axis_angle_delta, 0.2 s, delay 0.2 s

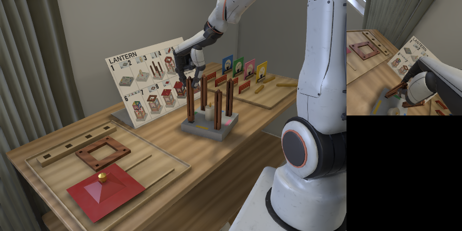R 525 -274 199, 1 0 -100, 100 1 1, 4, tips 22 47 176, 23 81 178, 9 64 89, -15 61 79, -31 60 72. Base. Camera 38 517 585, 51 -71 -49, -83 -56 -6

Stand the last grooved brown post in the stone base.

position: 0.1 0.0 -0.9; rotation: -0.15 -0.08 -0.99 0.7; gripper: 0.0; thumb: 0.3 2.5 -0.8; index: 0.4 -2.3 -0.9; middle: 0.0 0.0 0.0; ring: 0.0 0.0 0.0; little: 0.1 0.0 0.0
base: 0.0 0.0 0.0
